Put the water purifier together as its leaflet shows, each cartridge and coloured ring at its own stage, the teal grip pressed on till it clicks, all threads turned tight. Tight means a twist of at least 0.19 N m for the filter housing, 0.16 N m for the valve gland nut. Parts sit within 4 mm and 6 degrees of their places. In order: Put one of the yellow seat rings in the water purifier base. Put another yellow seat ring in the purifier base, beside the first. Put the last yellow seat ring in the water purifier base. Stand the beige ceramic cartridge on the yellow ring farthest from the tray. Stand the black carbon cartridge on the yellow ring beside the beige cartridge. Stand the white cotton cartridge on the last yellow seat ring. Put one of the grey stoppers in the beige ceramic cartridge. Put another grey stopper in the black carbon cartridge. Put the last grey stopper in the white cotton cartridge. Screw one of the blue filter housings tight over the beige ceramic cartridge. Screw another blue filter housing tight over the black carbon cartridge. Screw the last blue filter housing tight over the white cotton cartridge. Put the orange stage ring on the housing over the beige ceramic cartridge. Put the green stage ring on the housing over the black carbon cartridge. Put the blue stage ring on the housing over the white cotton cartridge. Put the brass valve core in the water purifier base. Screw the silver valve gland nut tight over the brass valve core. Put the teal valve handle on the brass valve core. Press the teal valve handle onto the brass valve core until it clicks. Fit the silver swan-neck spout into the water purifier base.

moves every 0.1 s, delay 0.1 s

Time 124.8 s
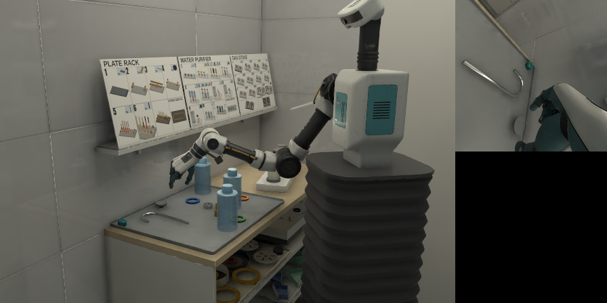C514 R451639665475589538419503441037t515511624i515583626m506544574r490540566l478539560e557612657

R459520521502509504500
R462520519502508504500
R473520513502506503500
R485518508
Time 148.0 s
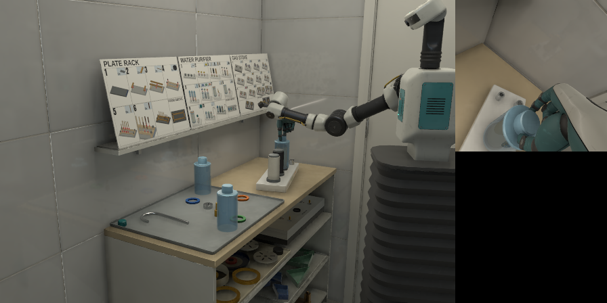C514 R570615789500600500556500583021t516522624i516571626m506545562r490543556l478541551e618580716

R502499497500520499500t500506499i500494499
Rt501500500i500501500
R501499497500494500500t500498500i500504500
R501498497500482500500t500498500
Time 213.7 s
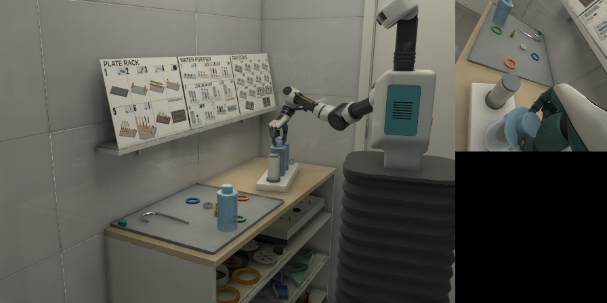C514 R563617764501600500413501450021t515522624i516570625m507545563r490543556l478542551e628579715

R501497497501542501500t503526493i502478494
R501497497500546501500t503528492i502475492
R501497497500547501500t504526492i502476492
R500497498500548501500t505522494i504478494
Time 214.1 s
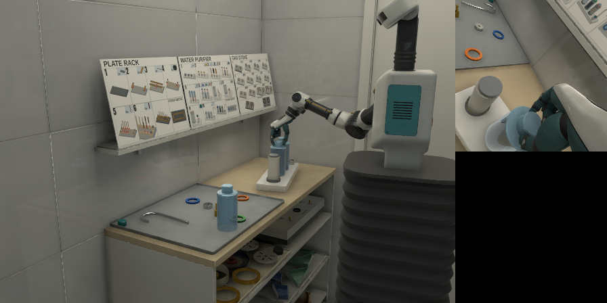C514 R563617763501600500400501507020t514523624i514571625m507545563r490543556l478542551e646587714

R500497498501550500500t504517496i503482496
R500497498501553500500t504514497i503484497
R501498498500556500500t504512498i501486497
R501498498500559500500t504510498i501487497
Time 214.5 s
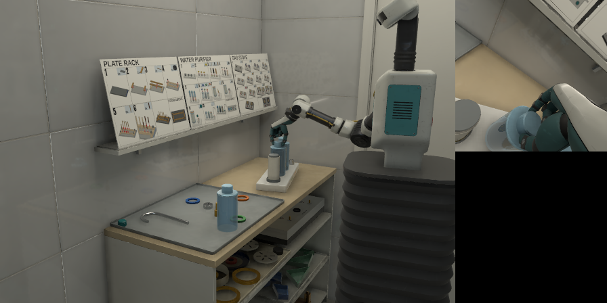C514 R562617763499600500429500571020t514524624i515573626m507545563r490543556l478542551e644597706

R501498498500561499500t503508498i500488497
R501498498500562498500i501488498
R502498498500561498500t501509498i501485497
R502498497500561498500t501515496i503479495
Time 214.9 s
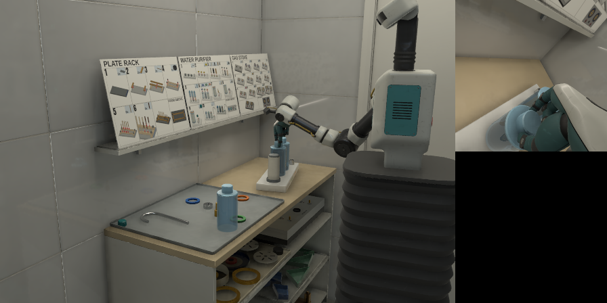C514 R562617764499600499504501600020t517524624i515573626m507545563r490543556l478542551e621601694

R502498497500560498500t501520494i503475493
R502498496500555498500t500520495
R502497496500550498500i503477494
R502497496500543499500t499519495
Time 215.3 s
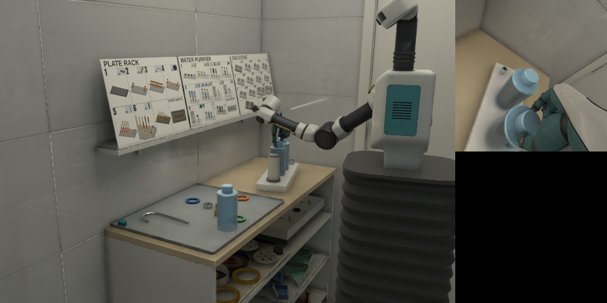C514 R562617764499600501571500570020t518524624i515572625m507545563r490543556l478542551e602588691

R502497496499536499500i503479494
R502497496499530499500t499515496i502483496
R502497495499521499500t500506499i501493499
Rt501500500i500501500
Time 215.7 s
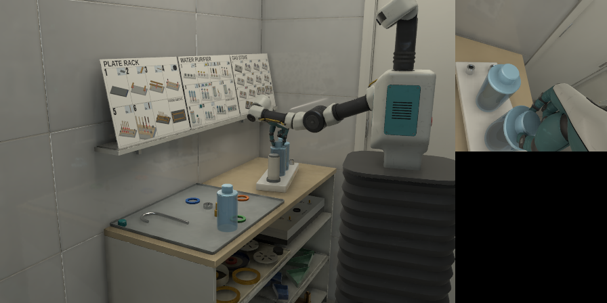C514 R562617764500600501594500535021t518523624i516572625m507545563r490543556l478542551e593572694

R501497495499494499500t500498500i499503500
R501498496499481499500t500497500i499504500
R501498496500472499500
R501498497500465500500
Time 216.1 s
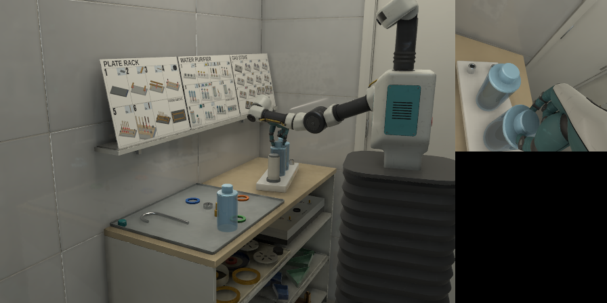C514 R562617763500600500585500553026t518520624i515576626m507545563r490543556l478542551e597581692

R501498498500459500500t499498500i500499500m500499504r500500503l500499503
R501498499500452500500m500499505l500498504
R501498499500446500500r500500503
R501498498500442500500t499500500
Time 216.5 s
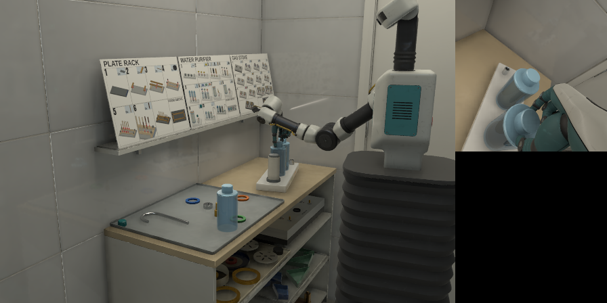C514 R562617763500600500537500593027t517518624i515576626m507544568r490543559l478540554e611597691

R501498498500440500500r500499501
R501497498500440500500
R500497498500440500500r500499501
R500498498499440501500
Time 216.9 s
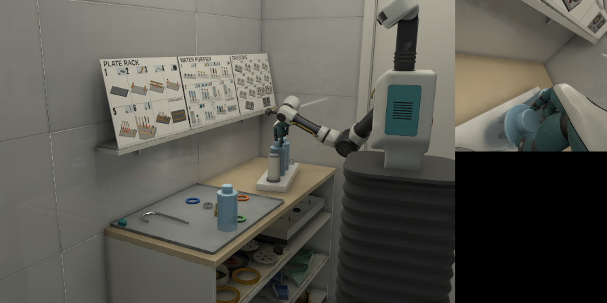C514 R563617763501600501457500590027t517518624i515577626m507544568r490542560l478540555e635601700

R500498498499442501500i501497499
R501497498499444501500
R501497499499448501500
R501497500499450501500
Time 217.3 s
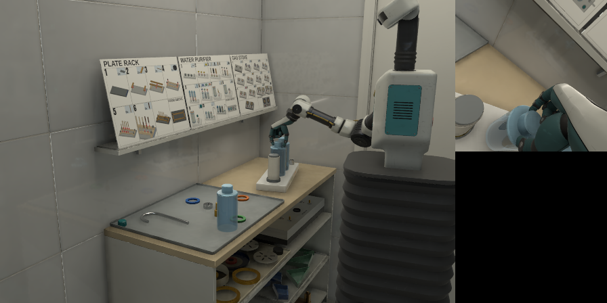C514 R563617763501600501406501534026t517518624i515576625m507544568r490541560l478540555e648590711

R501498500499452500500
R501498500499453500500
R500498500499454500500t499509500i500500501m499500506r500499506l501499505
R500497500500457501500t499506499i500496500r500499505l501499504
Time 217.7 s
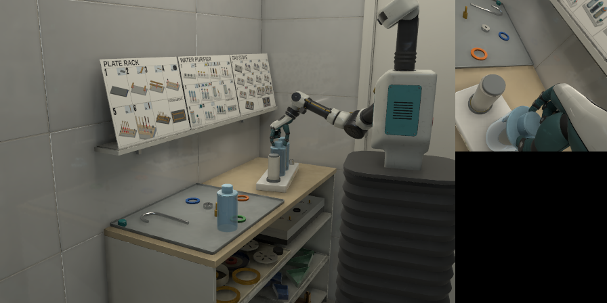C514 R563617763501600500404501470024t516520625i515575625m507544569r490541561l478540556e637583715

R500497498500464501500t500516496i501485497m500500502r500500502l501500502
R500497497500478500500t501525492i503474492m500500497r500500497l501501498
Rt501529490i504471491
Rt501531490m500500497r500500497l501500498
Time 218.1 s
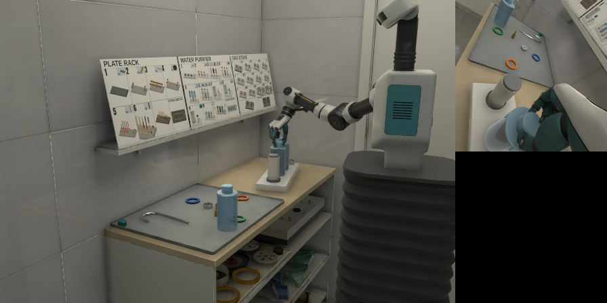C514 R563617763500600500420500440019t517523624i516570625m506543570r490541562l479540557e624576714

Rm500500497r500500497l500500498
Rm500500497l500500498
R500498498501510500500t501531489m500500497r500501497l500500498
R500498498501524500500m500500497r500501497l500501498
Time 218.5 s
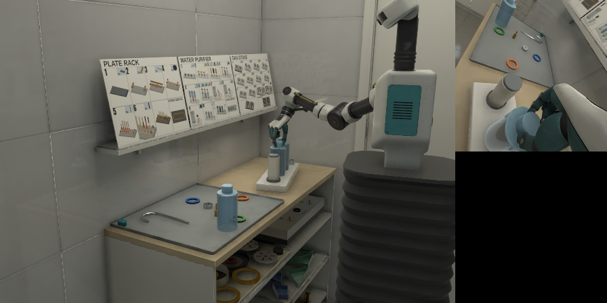C514 R563617763500600500417501444019t517523624i517570625m506544567r490541560l479540554e625577714

R501498498500537500500
R501498498500544501500m500501498r500501498l500501498
R500498498500546501500t502522494i500482495m500501498r500501498l500501498
R500498498500546500500t503514497i499489497
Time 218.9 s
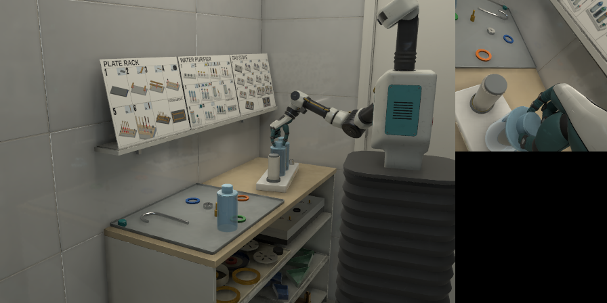C514 R563617763500600500400500495019t515524624i517571625m506544564r490542557l478541552e644586714

R500498498500547500500m500501498r500501499
R500498498500550500500t503513497
R500498498501552500500
R501498499500554500500t502515496i501483496
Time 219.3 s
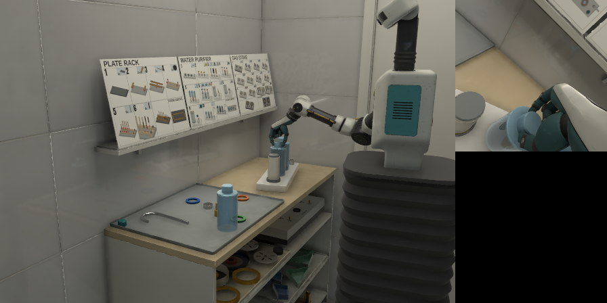C514 R562617763500600500419500558020t516524624i515573625m506545562r490543556l478542551e647594708

R501498499500555500500t502518495i502480495m500500501
R502498498500551499500t502521494i503476494
R502497498500544499500t502524492i504474492
R503497498500537499500t502526491i504471490
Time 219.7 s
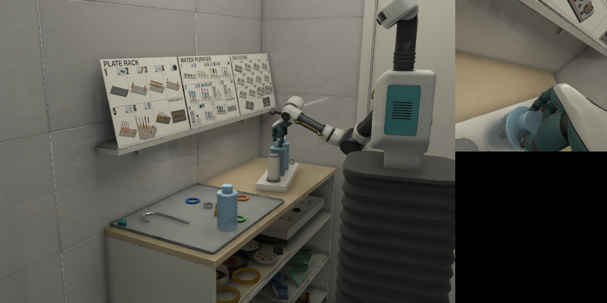C514 R562617763499600500474500597019t517526624i516573625m506545563r490543556l478542551e630602697

R503497498500531499500t501527490i503469489
R503497497500529498500
R503497497499529498500
R503497497499524499500
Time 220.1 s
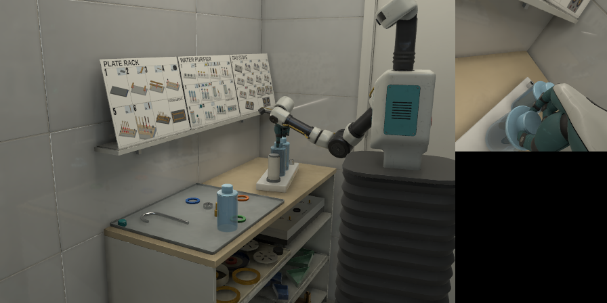C514 R562617764499600501515499599018t518526624i514573625m506545563r490543556l478542551e618600692

R503497496500517499500
R502497498500499500500
hold
hold
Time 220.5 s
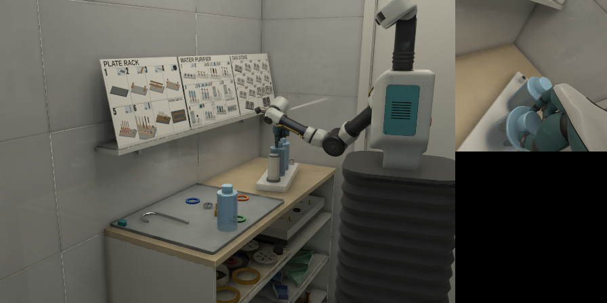C514 R562617764499600501521499598019t518525624i514572625m506545563r490543556l478542551e616600692

hold
hold
R502497497500506499500
R502497497500511499500
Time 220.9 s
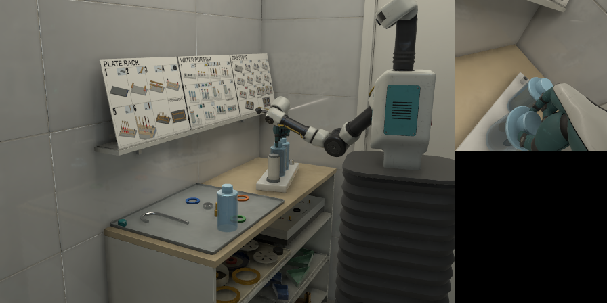C514 R561617764499600501523499597019t517525624i514572625m506545563r490543556l478542551e616599692

R503497497499514499500
R503497497499514499500
R503497497499510500500
hold
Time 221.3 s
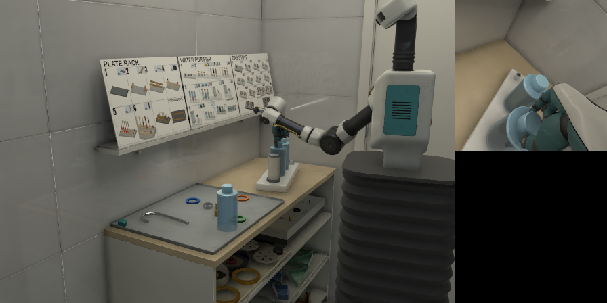C514 R561617764499600502539499592019t514525624i514572625m506545563r490543556l478542551e611597691

hold
hold
R501497498500500500500
hold
hold
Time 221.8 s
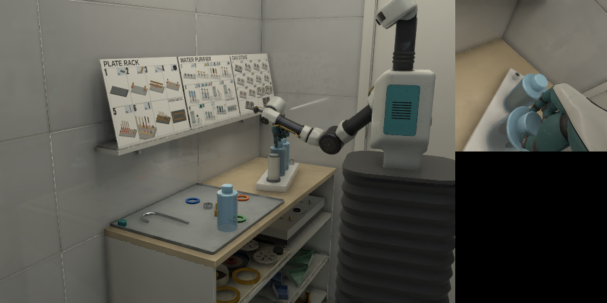C514 R561617764498600502539499592019t513525624i514572625m506545563r490543556l478542551e611597691

hold
R501498498500500500500
hold
Rt506528490i505470490
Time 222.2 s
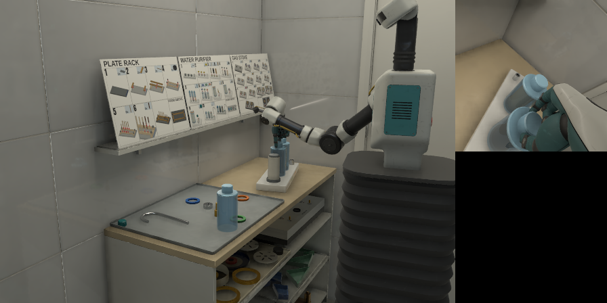C514 R561617764497600503538498592019t513525624i514572625m506545563r490543556l478542551e611597691

hold
R501498499500500500500
hold
hold
Rt507529490i505471490
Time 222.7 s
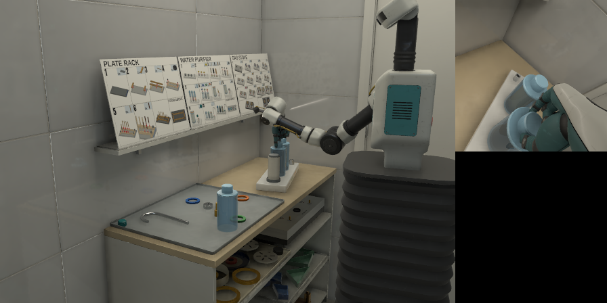C514 R561617764497600503538498592019t513525624i514572625m506545563r490543556l478542551e612597691

Rt506523493i504476493
Rt502509498i501491498
R500498498t499499500i499501500
Rt499497500i499503500
Rt500496500i500505500
Rt501491500i500507500m500499505r500498503l500499503
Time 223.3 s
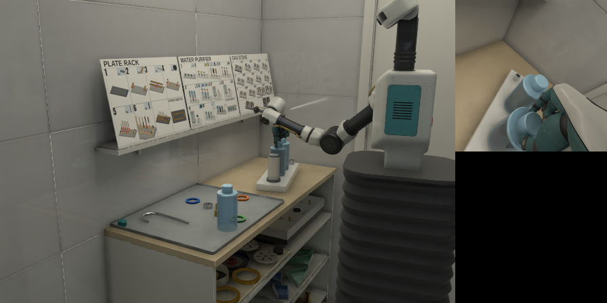C514 R561617764497600503538498592023t513522624i514575625m506545563r490543556l478542551e611597691

Rt502492500i501506500m500499506r500498506
Rt502495500i501501500m500500506r500499504l501498506
R501497499t501497500i501500500m500500506r500500503
R502485498498502498500m500499505r500500502l500500503
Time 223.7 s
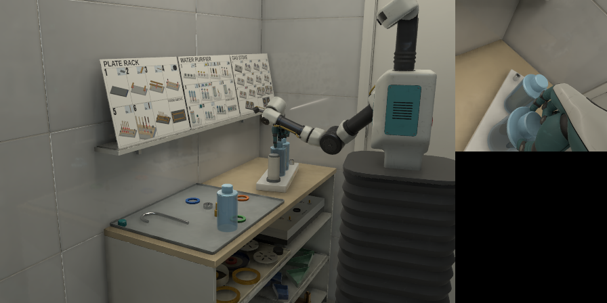C514 R561617764497600503538498592033t515515624i515580625m506545569r490541561l478540556e611597691

R502472495498500498500m500499504l500500502
R495469484499490499500r500500502l500500502
R486478472500478499500m500500501r500500502
R480489464500470499500r500500502
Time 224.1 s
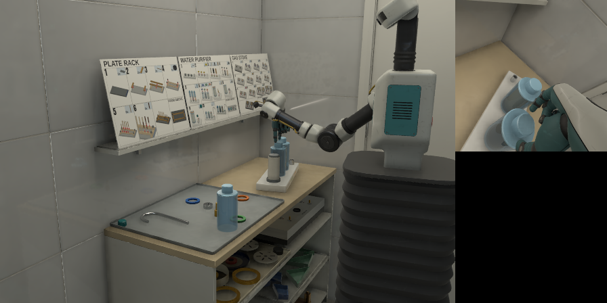C514 R560609761499600501531499595034t515513624i515580625m506544574r490541563l478539559e610597690

R479495463500469499500r500500502
R483500467499473500500
R488502473499479500500r500499501
R494501484500488500500
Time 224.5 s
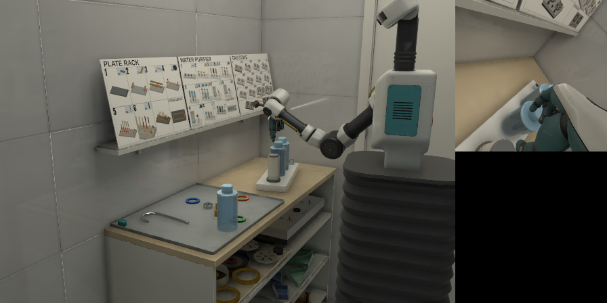C514 R552608747500600500493500600034t515513624i515580625m506544574r490541565l478539559e611602684

R498500492500495500500
hold
hold
hold
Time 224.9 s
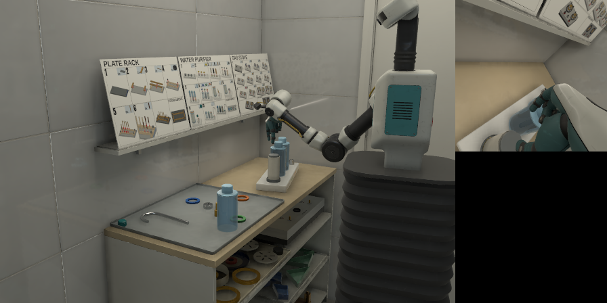C514 R551608744500600500485500599034t515513624i515580625m506544574r490540566l478539559e612603683

hold
hold
R500498500
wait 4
B499500505
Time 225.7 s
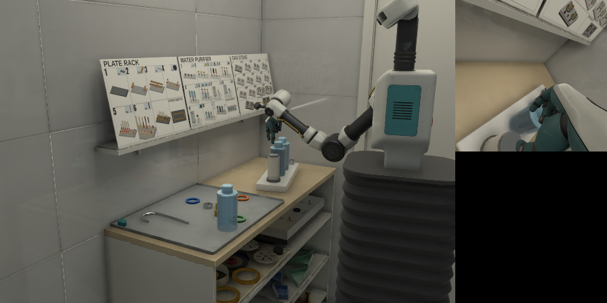C514 R551608745500600500485500599034t515513624i515580625m506544574r490540566l478539559e611603683

B498501516
B496503529
B494504541
B492504552
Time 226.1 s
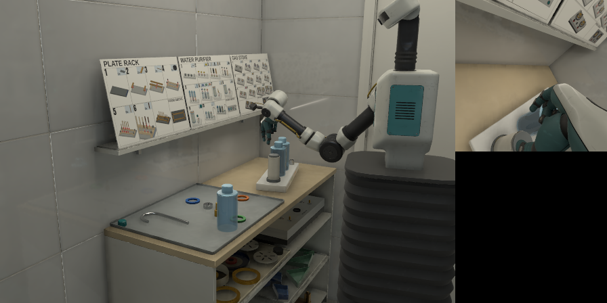C514 R541608736500600500478500597034t515513624i515580625m506544574r490540566l478539559e606603679

R501498498 B491504562
B490505569
B489505574
B489505577
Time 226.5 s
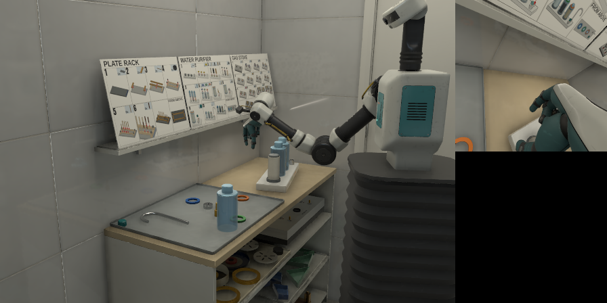C514 R520608712500600500459500591034t515513624i515580625m506544574r490540566l478539559e595603668

B489506579
B489506578
B489505574
B490505569
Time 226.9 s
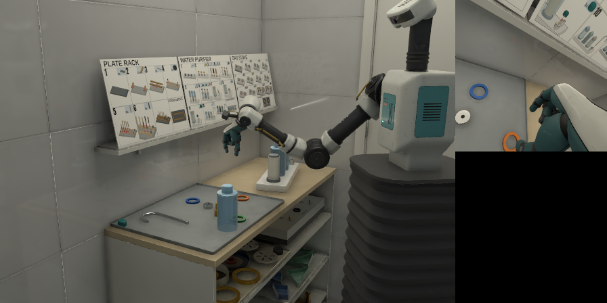C514 R502608678500600500440500580034t515513624i515580625m506544574r490540566l478539559e585603653

B491505563
B492504553
B494503541
B496502530
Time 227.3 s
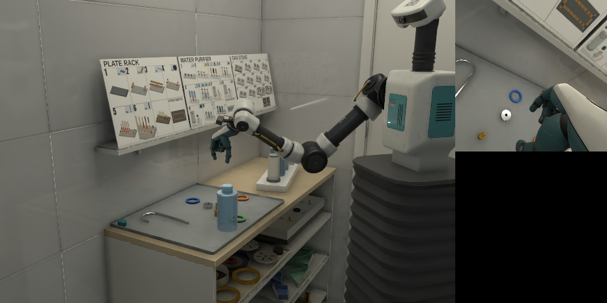C514 R494608653500600500428500569034t515513624i515580625m506544574r490540566l478539559e580603641

B498501517
hold
hold
hold
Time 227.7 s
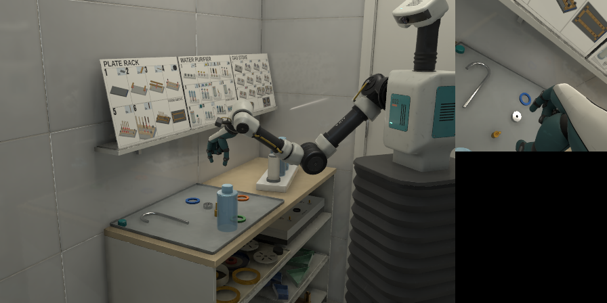C514 R493609648500600500426500567034t515513624i515580625m506544574r490540566l478539559e579603639

hold
hold
R504500493500495500500
R506503487500490500500
R508506481500485500500
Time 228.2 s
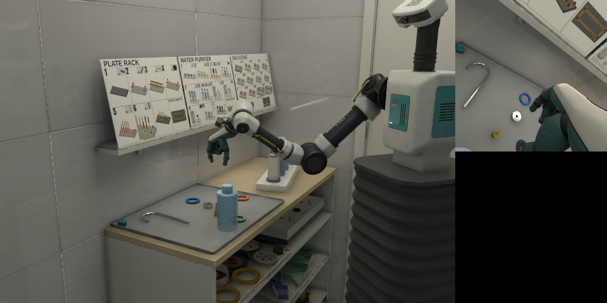C514 R493609647500600500423500564034t515513624i515580625m506544574r490540566l478539559e580604638

R510507477500482500500
R510506474500480500500
R510505472500479500500
R510504472500479500500
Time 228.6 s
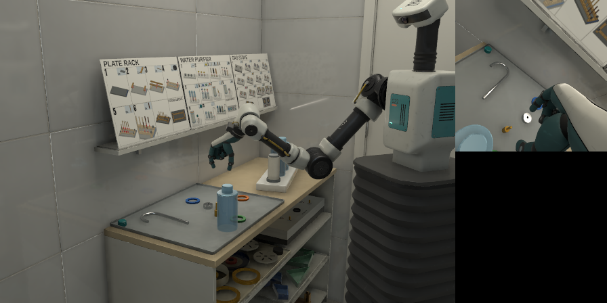C514 R497612638500600500410500543034t515513624i515580625m506544574r490540566l478539559e585609636

R510504472500479500500
R509503473500480500500
R508504473499481500500
R507507477499484500500
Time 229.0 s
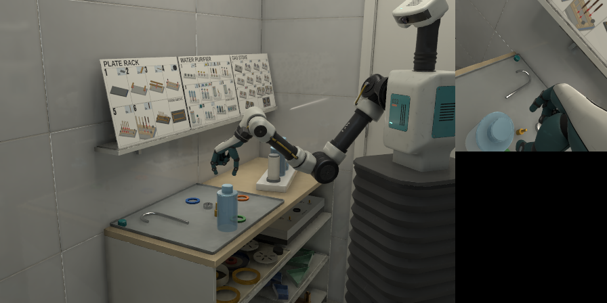C514 R500614627500600501401500516034t515513624i515580625m506544574r490540566l478539559e589611633

R506510483500488500500
R504506491500493500500
hold
hold
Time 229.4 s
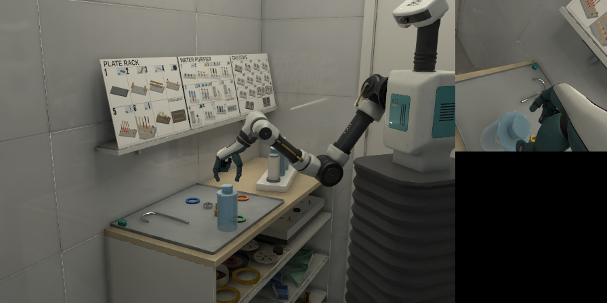C514 R502618621500600500400500501034t515513624i515580625m506544574r490540566l478539559e592613632

R501499500
hold
R501502500
R502506501
